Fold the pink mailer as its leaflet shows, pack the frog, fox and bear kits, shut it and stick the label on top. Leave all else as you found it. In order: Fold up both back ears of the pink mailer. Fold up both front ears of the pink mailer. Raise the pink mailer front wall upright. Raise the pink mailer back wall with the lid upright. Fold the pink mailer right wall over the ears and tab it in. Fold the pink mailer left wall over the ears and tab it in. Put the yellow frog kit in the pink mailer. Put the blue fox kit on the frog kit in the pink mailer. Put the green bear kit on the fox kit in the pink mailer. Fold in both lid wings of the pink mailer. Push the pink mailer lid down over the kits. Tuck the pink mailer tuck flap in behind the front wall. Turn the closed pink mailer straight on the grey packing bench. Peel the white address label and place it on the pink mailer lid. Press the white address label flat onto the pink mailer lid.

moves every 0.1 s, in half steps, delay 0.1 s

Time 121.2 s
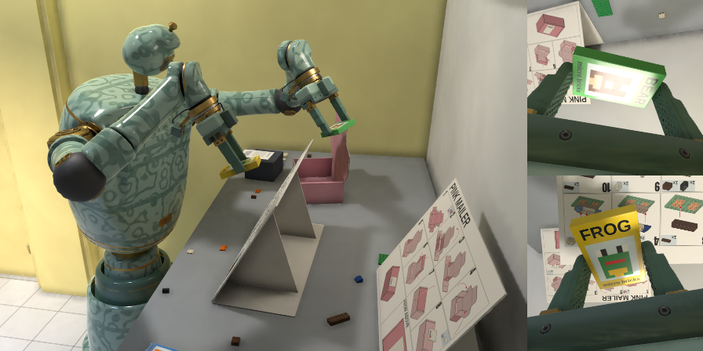C524 R486599492553583486509512599054e413588454 L545598549551580468562492578084e516597625

Re487490503 L499498502e488490505
Re489492504 Le488490505
R499498502e490492502 L500498500e489492504
R499496502e492492504 L500496500e490492502
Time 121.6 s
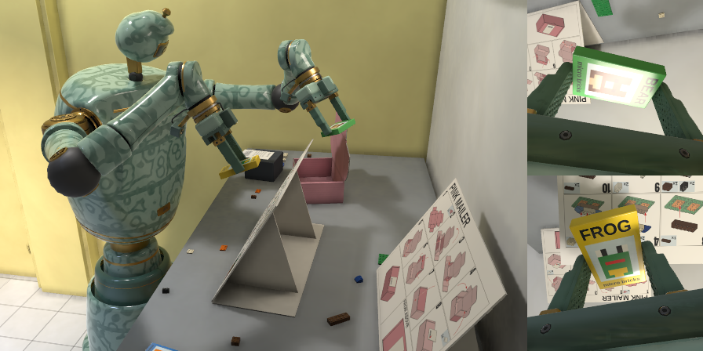C524 R486599492553584485509512599054e411586455 L545598549551580468562492578084e513595627

Re493494502 Le493494502
R499496502 L497496500
Re497498500 Le499496502
R499496502
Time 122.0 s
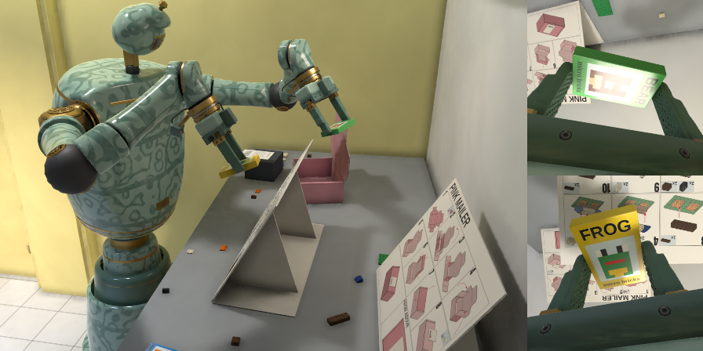C524 R486599492553584485509512599054e409585455 L545598549551580468562492578084e512594627

hold
hold
hold
B500500501
L499496502 B500500508
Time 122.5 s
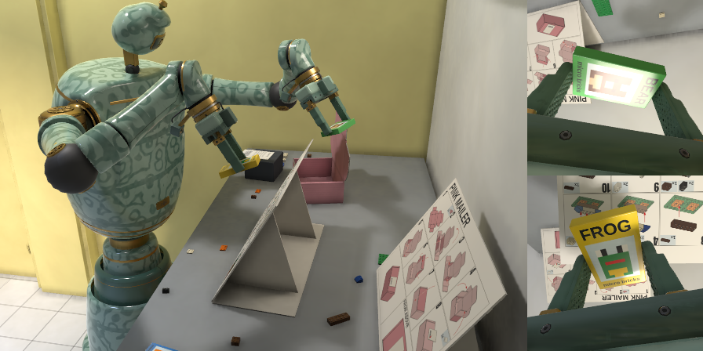C524 R486599492553584485509512599054e409585455 L545598549551580468562492578084e512593627

B500501519
B500501533
B500502545
B500502556
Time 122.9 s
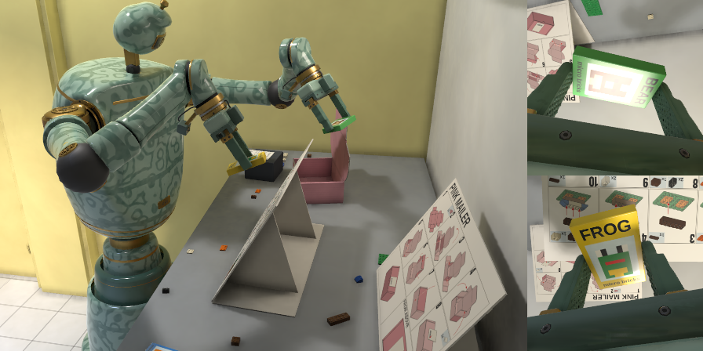C524 R491599497554583488503512599054e417584457 L547597558553580471558492581084e510593634

B500502564
B500502571
B500503574
B500503577
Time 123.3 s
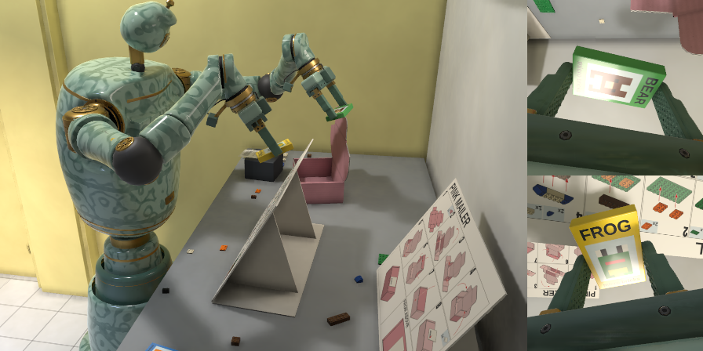C524 R507599519555584498485512598054e441584466 L551597589557580481542492591084e500593657

B500503576
B500503573
B500503567
B499502559
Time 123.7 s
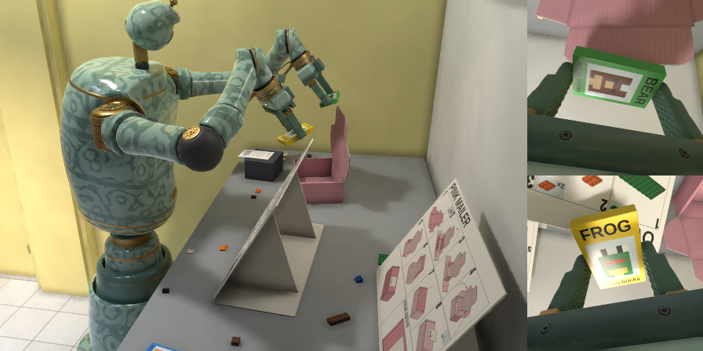C524 R520599550554584511463512592054e468584482 L547597628560580494520492598084e482593682

B499501549
B500501538
B501501527
B500501513
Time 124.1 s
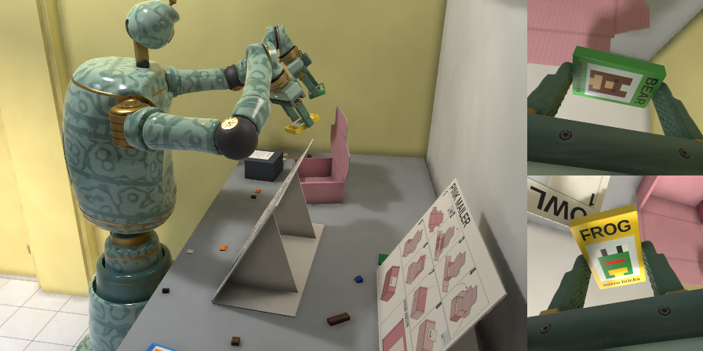C524 R525599571552584519450512586054e484584497 L540597652560580503505492600084e467593696

hold
hold
hold
hold
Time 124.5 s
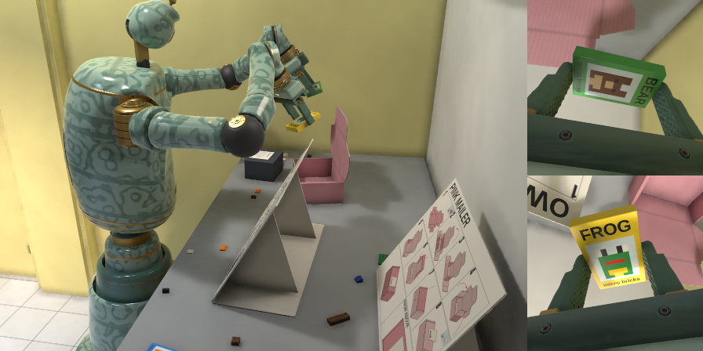C524 R525599574551583520448512584054e486584499 L538597656560580505503492600084e465593698

hold
hold
R508532528498508509500
R518566559498516519500
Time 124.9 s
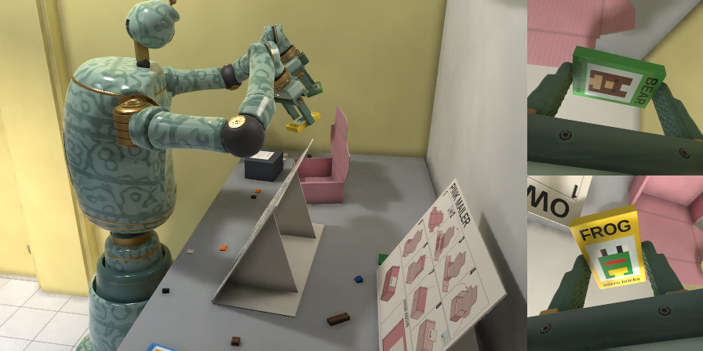C524 R525599574551583520448512584054e486584499 L539597656560580505503492600084e465593698

R524578574497520523500
R521576572497520523500
R521578569497520523500
R522578570497522523500e520530595
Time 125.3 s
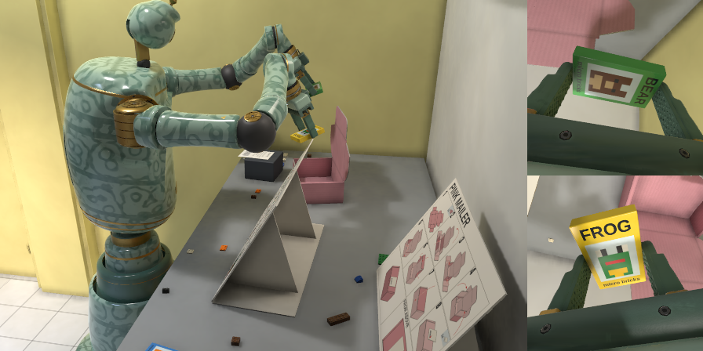C524 R530614588539591512458507590054e493587515 L539598656560580505503492600084e465593698

R521578572497520523500
R520580573497520523500
R521574569499512517500
R522568567502504510500
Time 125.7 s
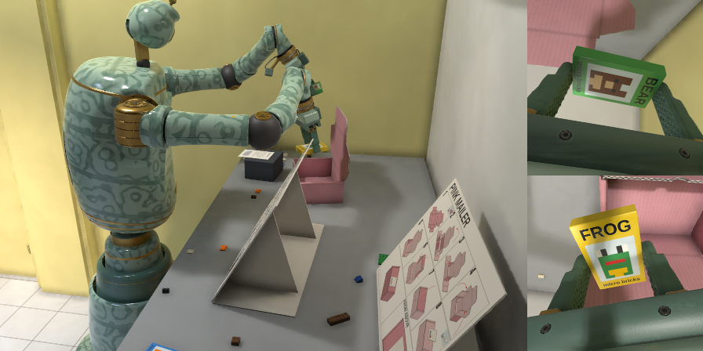C524 R535631603524597504471503596054e496593535 L539597656560580505503492600084e465593698

R522566565503498503500
R520560561504492498500
R514536537
hold
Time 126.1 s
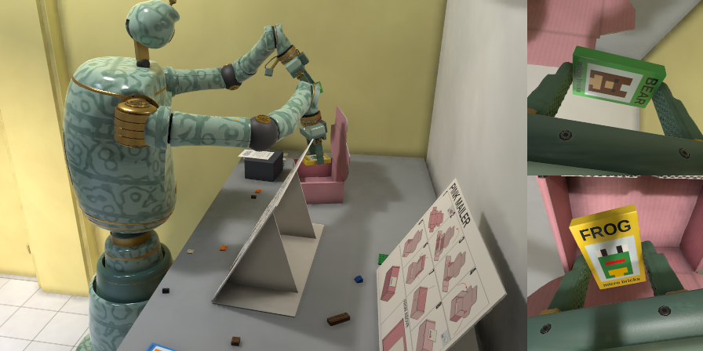C524 R540645617519598505470501596054e494600552 L539597656560580505503492600084e465593698

R500500500
hold
hold
hold
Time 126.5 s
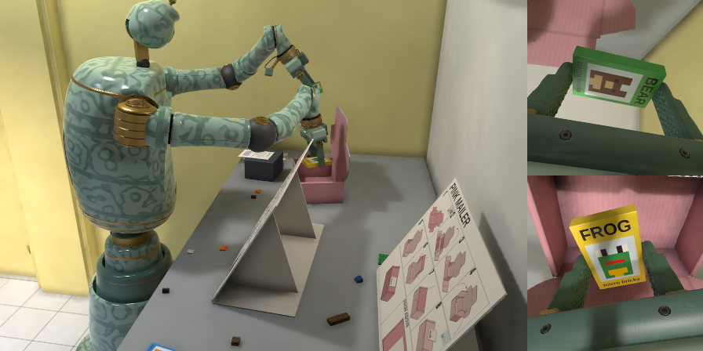C524 R541647619520598506469500595054e494601553 L539597656560580505503492600084e465593698

R501528498
R504558498
R506572499
R506570499
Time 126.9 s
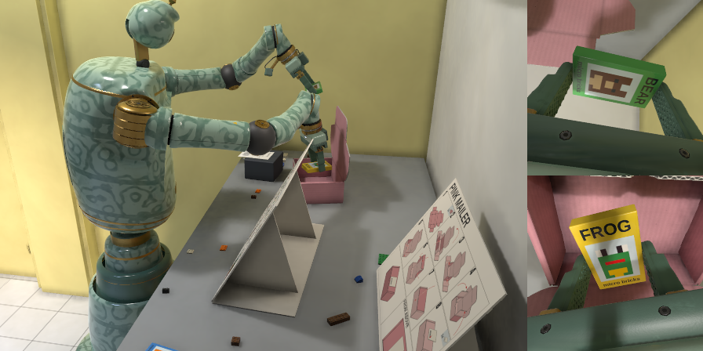C524 R541653619520598506470500595054e493605554 L538597656560580505503492600084e465593698

R503564500
R503558497
R503544497
R501532498500500500519
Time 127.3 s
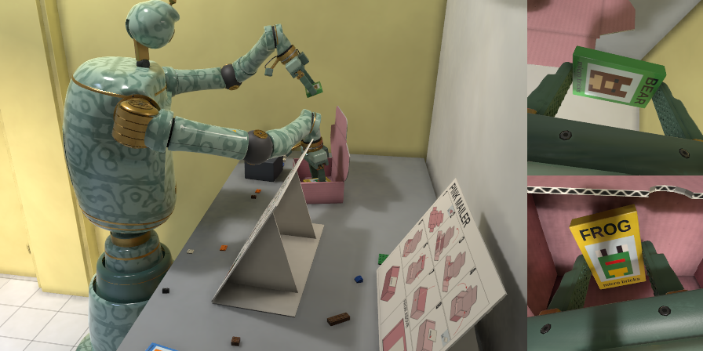C524 R543667618520598506470500595054e491612556 L539597656560580505503492600084e465593698

R499514502
hold
R500498500
hold
